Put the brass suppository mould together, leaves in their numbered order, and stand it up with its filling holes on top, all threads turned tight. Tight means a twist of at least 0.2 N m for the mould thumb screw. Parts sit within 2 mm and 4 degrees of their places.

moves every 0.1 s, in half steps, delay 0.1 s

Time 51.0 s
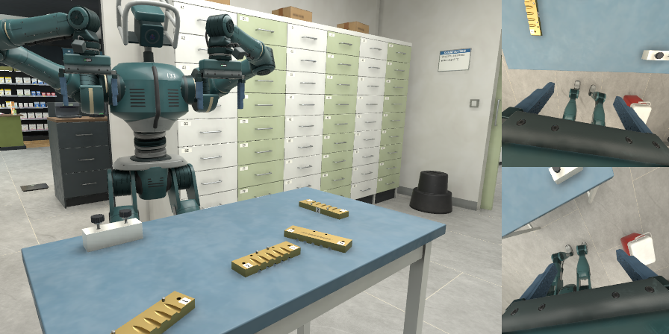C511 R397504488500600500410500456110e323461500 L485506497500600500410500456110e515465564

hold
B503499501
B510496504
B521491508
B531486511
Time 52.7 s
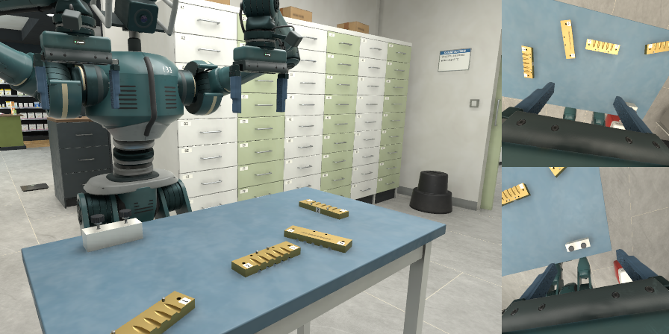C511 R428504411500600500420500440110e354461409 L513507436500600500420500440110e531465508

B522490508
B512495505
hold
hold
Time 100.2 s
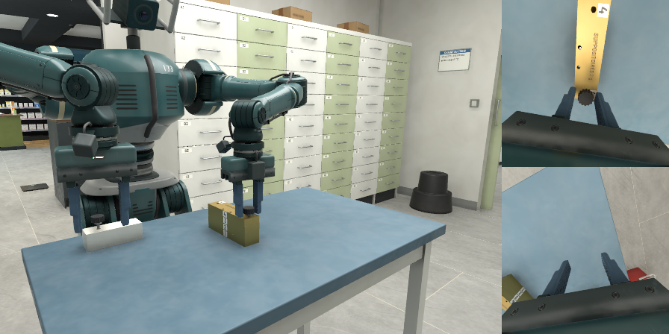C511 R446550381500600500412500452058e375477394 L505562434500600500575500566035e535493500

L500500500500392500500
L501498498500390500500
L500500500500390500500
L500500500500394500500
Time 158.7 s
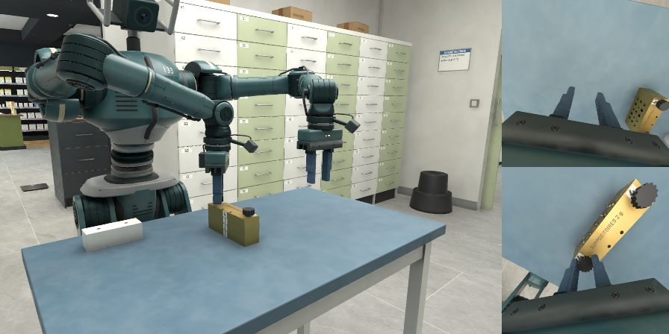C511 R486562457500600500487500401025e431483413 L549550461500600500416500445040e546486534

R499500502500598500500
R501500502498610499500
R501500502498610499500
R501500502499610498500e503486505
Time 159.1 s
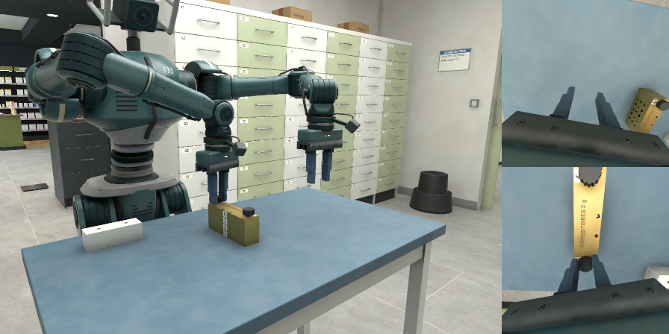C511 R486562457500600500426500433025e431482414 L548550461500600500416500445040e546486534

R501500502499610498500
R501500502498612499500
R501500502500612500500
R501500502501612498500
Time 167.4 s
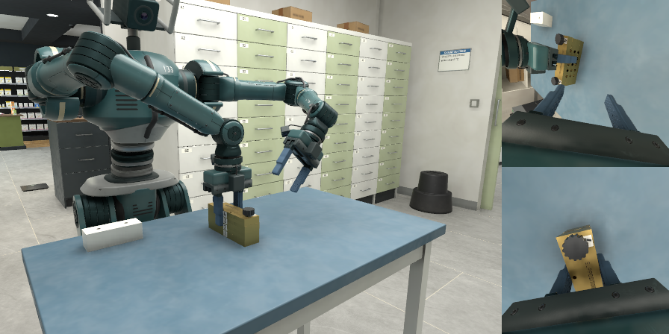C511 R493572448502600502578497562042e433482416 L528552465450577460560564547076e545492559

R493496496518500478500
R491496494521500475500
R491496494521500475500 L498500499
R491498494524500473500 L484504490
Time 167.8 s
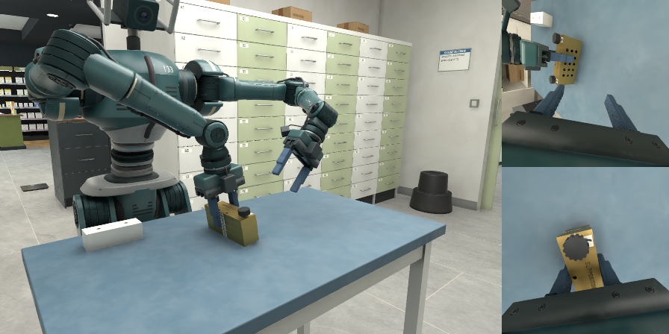C511 R492572447520597515576475560042e423483407 L527552465450577460560564547076e545492559

R489498493524500471500e431520457 L465506474
R489498493527500470500e430526461 L448510461e508498463
R489498495526500472500e431536465 L440510455e508494453
R489500495526500472500 L436510454
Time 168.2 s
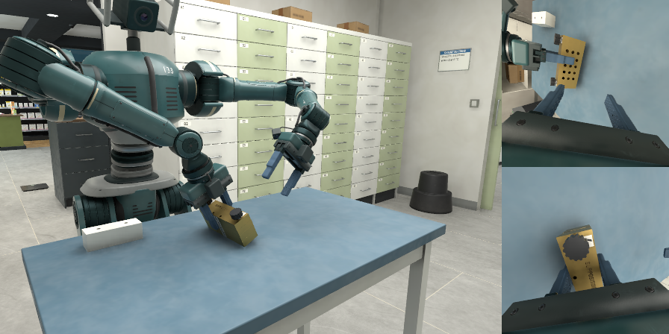C511 R490571446540586531567449554042e408488399 L518554458449577460560564547076e546492552

R491500496524500473500 L434512453
R491500496521500475500 L432514451
R492500498518500478500 L434516452
R494500498515500483500 L439526457
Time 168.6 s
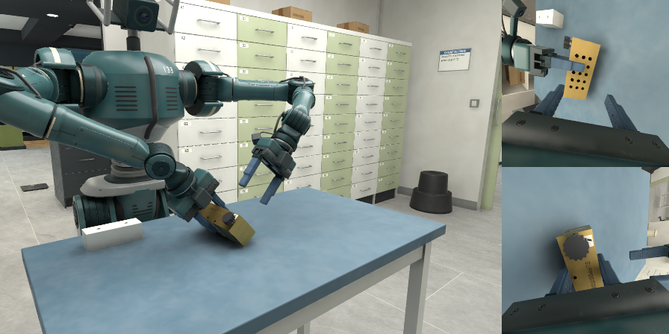C511 R488571444556570544555429544042e394501395 L504557448449577460560564547076e547493539

R496500499512500487500 L446538461
L459544468
L469540475
L477536484
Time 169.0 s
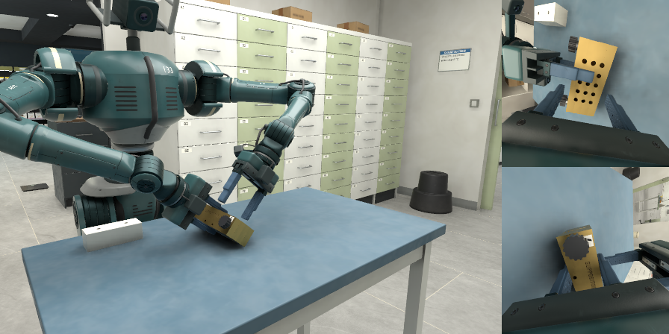C511 R487571444560564548550423540042e389507396 L494565441449577461560564548076e546496528

L483528487
L485524488
L487520488500500500474
L489514493
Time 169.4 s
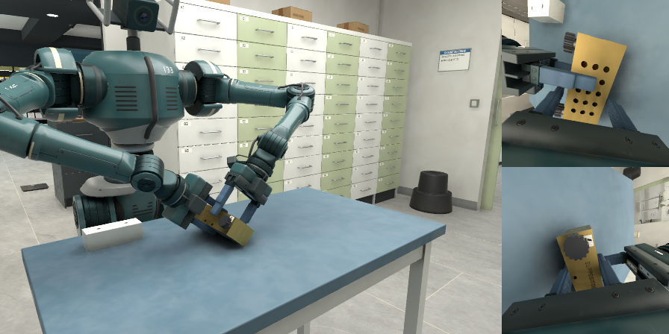C511 R487571444560564548550423540042e389507396 L491570438449577461560564547074e544499524

L495508497
hold
hold
hold
hold
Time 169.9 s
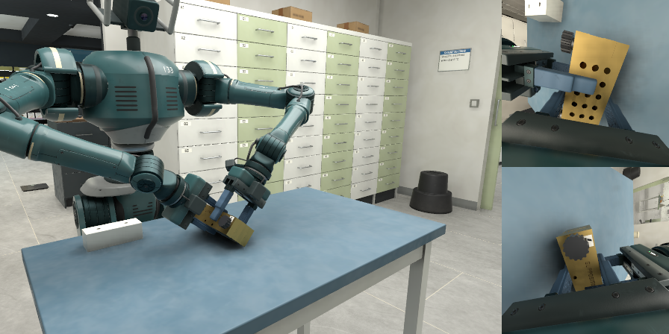C511 R487571444560564548550423540042e389507396 L491571438449577461560564548064e544500523

hold
R501500502499500502512
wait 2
L498500499498498501500
R496498499
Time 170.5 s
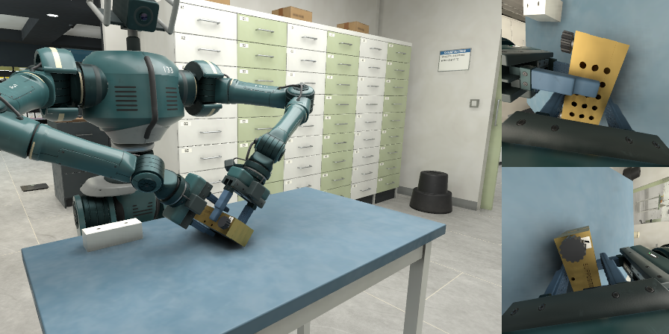C511 R488571444560564548550423540054e389506396 L490571438450578461561563548064e544499522

R486486490
R473472478
R457456466
R445446457
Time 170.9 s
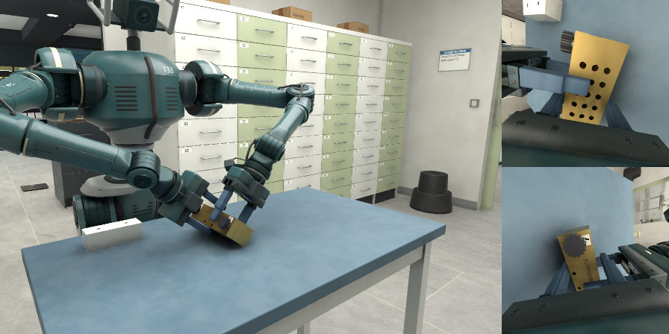C511 R484567441560564548551424540054e382503394 L490571438450578461561563548064e544499522

R437450450492496506500
R436464452484492514500
R441478456478488519500 L496500499503498497500
R448488461475488522500 L495502497509498490500e495470472
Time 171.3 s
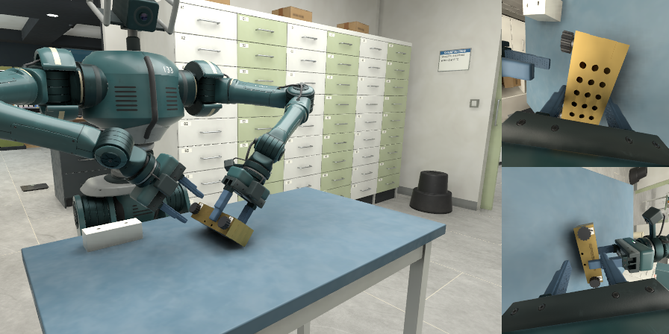C511 R472558432556570545553428546054e371497394 L490571438450578461561563548064e544499522

R452492464475486524500 L493504496515500483500
R455492465473486524500e500456500 L491504494518500478500
R457492466473486522500e504456501 L491506494519500476500
R457492466473488522500 L491506494519500474500
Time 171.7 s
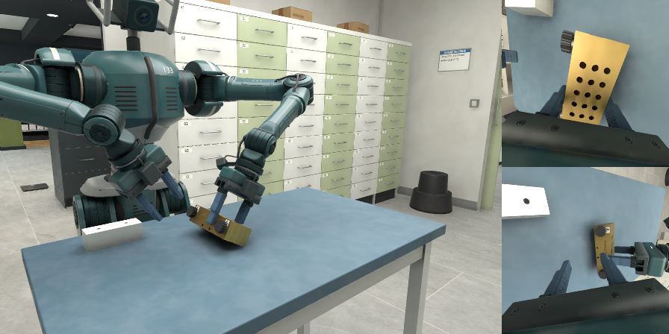C511 R461556424537586534558450564054e369486394 L489572437464589472570545555064e540488509

R457492466475488524500 L491506494519500474500
R457490466475488524500 L491506494519500474500
R455488465473486524500 L493504494516500477500
R453488465473486522500 L493504496513500481500
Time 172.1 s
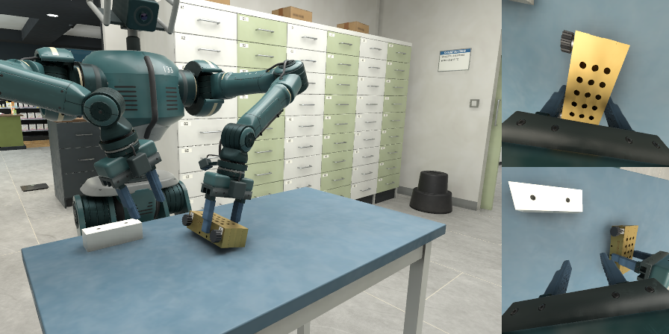C511 R452554416520596520559472576054e369480395 L488574436485598489577518561064e530482494

R453488465475488522500 L493502496510500484500
R454486463478490521500 L495502497507500487500
R459488468483490516500 L495500497504500493500
R467490475489494511500 L495498497501500496500
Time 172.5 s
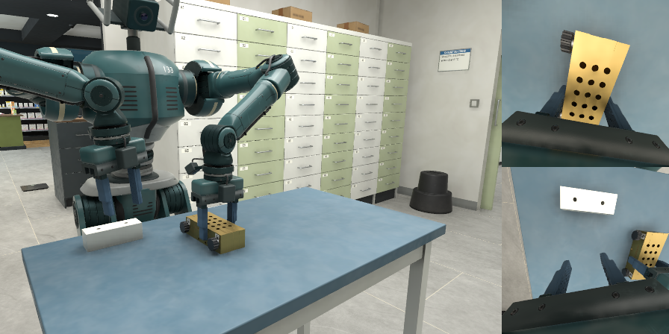C511 R443551410505600506555493583054e369476395 L487576435498600499579502562064e525481488

R481494487492496506500
hold
R498502499500500500500
hold
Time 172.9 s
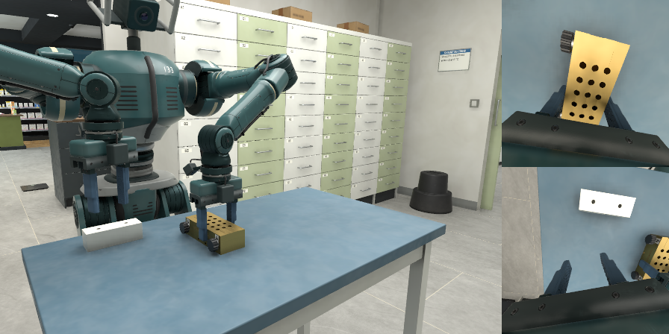C511 R439550406500600500552500585054e367475396 L487576435499600500579500562064e524481487

R500500500
hold
L494498498501500498516
hold
L494496498
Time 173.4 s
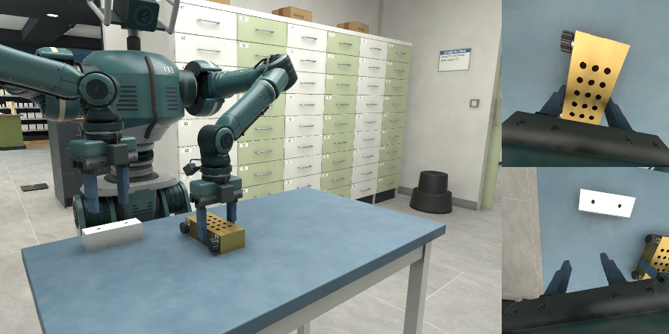C511 R439550406500600500552500585054e367475396 L486575435499600500579500562073e524481487

L501496498
hold
L502498501
L500490500
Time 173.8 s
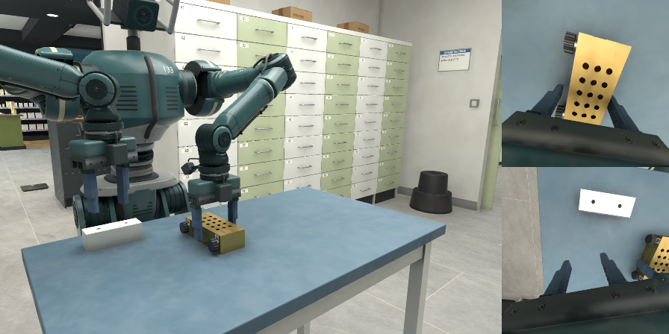C511 R439550406500600500552500585054e367475396 L486575435500600500579500562080e523481487

L500470500
L499448502
L499424502
L500410500
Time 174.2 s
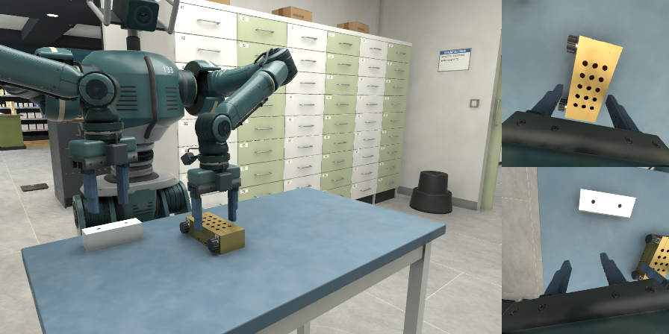C511 R439550406500600500552500585054e367475396 L486567435500600500579500562080e524478488

L500406500
L499420502
L498438499
L500460500
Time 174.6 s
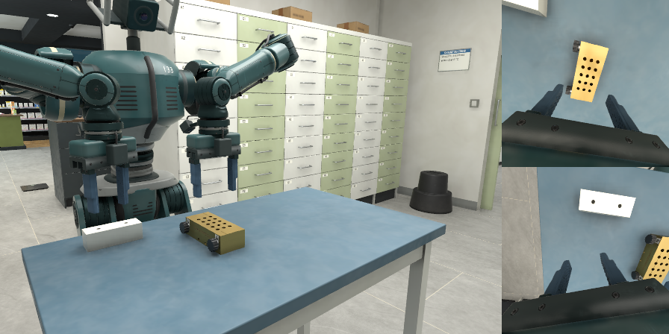C511 R439550407500600500552500585054e367475396 L486548435500600500579500562080e525467493

L500482500
hold
hold
hold
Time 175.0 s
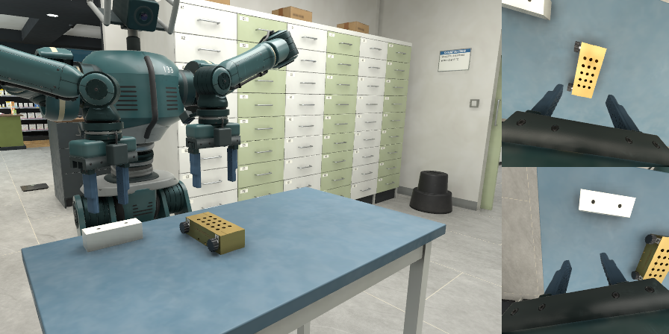C511 R439550406500600500552500585054e367475396 L486545435500600500579500562080e525465493

hold
hold
hold
hold
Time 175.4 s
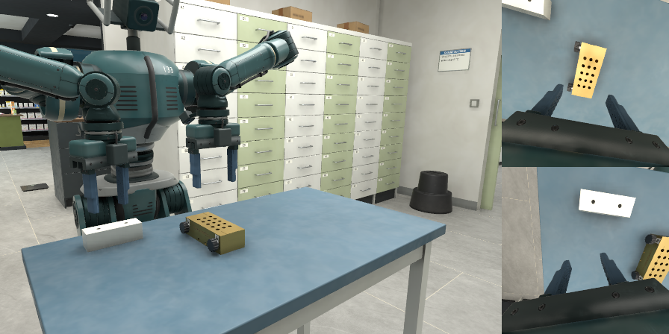C511 R439550406500600500552500585054e367475396 L486545435500600500579500562080e525466493

hold
hold
hold
hold
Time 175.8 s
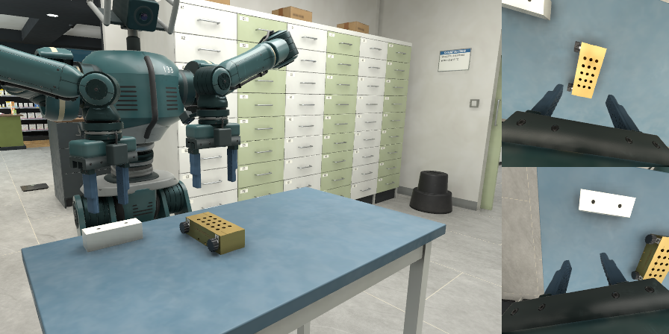C511 R439550406500600500552500585054e367475396 L486545435500600500579500562080e525466493

done
